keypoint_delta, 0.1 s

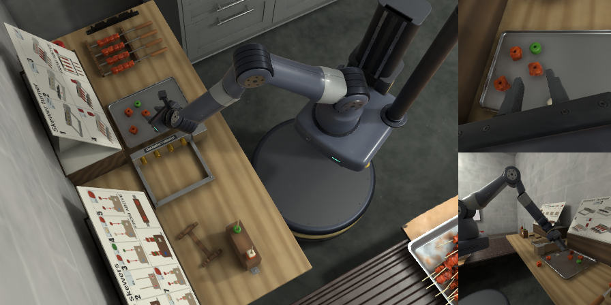R -242 1553 804, -56 69 46, 64 0 77, 37. Base. Camera 1621, 1 92 39, 100 -2 0

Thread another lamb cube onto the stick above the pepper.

R495512504499498499499499499 B500500500
